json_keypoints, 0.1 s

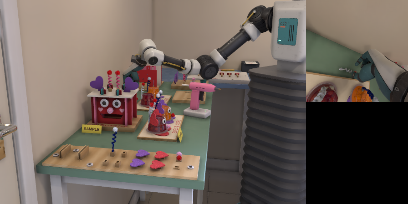R 515 -528 66, -12 3 -99, 43 -90 -8, 12, tips 15 28 125, 16 65 125, 6 43 75, -10 41 65, -22 39 59. Base. Camera 1346 811 434, -56 -78 -27, -81 58 0
{"arm": {"points": [529.5, -530.9, 185.1, 508.1, -513.3, 67.3, 521.7, -541.7, 64.8], "thumb": [14.9, 27.7, 124.7], "index": [15.6, 65.1, 125.2], "middle": [6.0, 43.3, 74.8], "ring": [-9.8, 40.6, 65.5], "little": [-21.6, 39.1, 59.3]}, "base": [0.0, 0.0, 0.000]}

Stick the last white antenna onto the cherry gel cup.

{"arm": {"points": [528.8, -530.1, 177.6, 507.7, -514.0, 59.6, 522.1, -541.5, 57.3], "thumb": [15.6, 27.7, 124.7], "index": [15.4, 65.5, 125.2], "middle": [5.9, 43.1, 74.6], "ring": [-9.8, 40.7, 65.5], "little": [-21.7, 39.6, 59.2]}, "base": [-0.1, 0.1, 0.000]}
